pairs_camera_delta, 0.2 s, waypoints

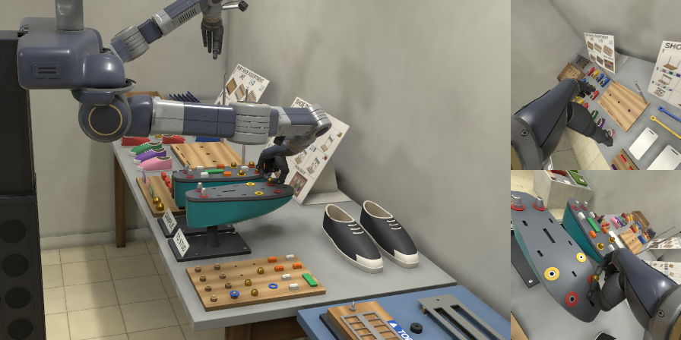R 43 36 1693, -9 93 35, -71 -31 63, 5, tips 19 32 106, 19 60 108, 6 46 62, -10 43 56, -22 41 51. L -133 -399 2076, -6 94 33, -1 33 -94, 96, tips 15 12 123, 21 -106 124, 4 -106 125, -13 -107 122, -28 -104 102. Base. Camera 753, 6 -94 -33

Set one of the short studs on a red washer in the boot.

R: position x=+0 y=+1 z=+1 rotation rx=+0.3 ry=-7.1 rz=-2.5 grip=-5 thumb thumb_x=+0 thumb_y=+8 thumb_z=-5 index index_x=+2 index_y=-9 index_z=-5 middle middle_x=+0 middle_y=+0 middle_z=+0 ring ring_x=+0 ring_y=-1 ring_z=+0 little little_x=+0 little_y=+0 little_z=+0 | L: position x=+0 y=+0 z=+0 rotation rx=-0.1 ry=+0.1 rz=+0.0 | base forward=+0 left=+0 turn_left=+0.0
